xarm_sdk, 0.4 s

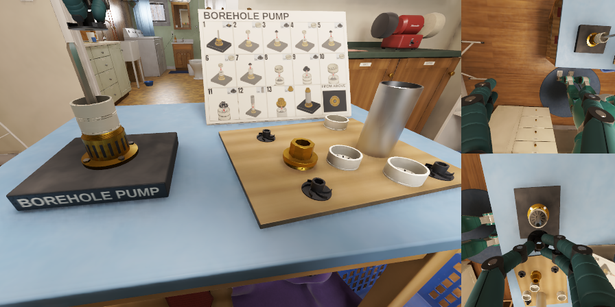R 497 123 237, -1 1 -100, 100 0 -1, 9, tips 0 -14 145, 12 13 146, -12 11 146. L 342 509 492, 0 0 -100, 0 -100 0, 126, tips 0 75 145, 12 -74 147, -12 -74 147. Base. Head -8 31. Camera 189 -12 208, 85 -11 -52, -13 -99 0
right.set_servo_cartesian([497.2, 123.3, 236.6, -179.6, -0.5, 90.2])
right.set_gripper_position(58)
right.move_thumb(0.0, -13.6, 144.8)
right.move_index(11.5, 13.4, 146.5)
right.move_middle(-11.5, 10.9, 146.1)
left.set_servo_cartesian([341.7, 508.6, 492.2, 179.8, 0.1, 0.1])
left.set_gripper_position(850)
left.move_thumb(0.0, 75.1, 145.4)
left.move_index(11.5, -74.1, 146.5)
left.move_middle(-11.5, -74.1, 146.5)
base.move(0.0, 0.0, 0.0)
head.move(-7.6, 31.1)

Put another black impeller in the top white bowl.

right.set_servo_cartesian([496.8, 133.7, 234.4, -180.6, -1.2, 94.7])
right.set_gripper_position(0)
right.move_thumb(0.0, -7.2, 142.4)
right.move_index(11.5, 6.9, 144.3)
right.move_middle(-11.5, 7.8, 145.0)
left.set_servo_cartesian([341.6, 508.5, 492.4, 179.8, 0.0, 0.1])
base.move(-0.1, 0.2, 0.0)
